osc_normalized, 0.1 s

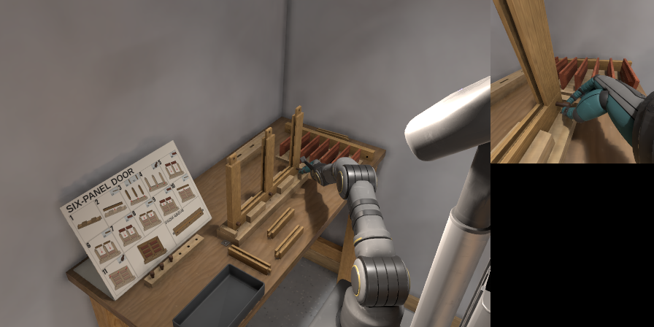R 525 -522 59, 76 -5 -65, -3 -100 4, 1, tips 13 30 104, 14 51 105, 5 37 53. Base. Camera -64 662 979, 48 -67 -56, -81 -58 0

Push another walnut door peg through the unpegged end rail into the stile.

[0.023, 0.001, 0.002, 0.000, 0.000, -0.007, 0.99, 0.000, 0.000, 0.000, 0.000, 0.000, 0.000, 0.000, 0.000, 0.000, 0.000, 0.000, 0.000]
